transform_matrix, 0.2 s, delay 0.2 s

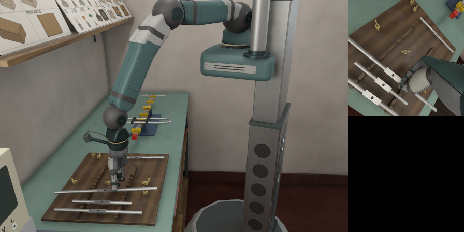R 278 552 54, -23 56 -80, 30 -74 -60, 0, tips 15 35 124, 16 55 125, 7 44 63. Base. Camera -258 1147 623, 43 -82 -39, -89 -46 -3
matrix: 0.926 0.300 -0.228 0.278 0.377 -0.742 0.555 0.552 -0.002 -0.600 -0.800 0.054; gripper: 0.000; thumb: 0.015 0.035 0.124; index: 0.016 0.055 0.125; middle: 0.007 0.044 0.063
base: 0.000 0.000 0.000

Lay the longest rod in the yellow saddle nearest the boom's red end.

matrix: 0.917 0.319 -0.238 0.295 0.398 -0.728 0.557 0.501 0.004 -0.606 -0.795 0.088; gripper: 0.001; thumb: 0.016 0.045 0.121; index: 0.018 0.046 0.122
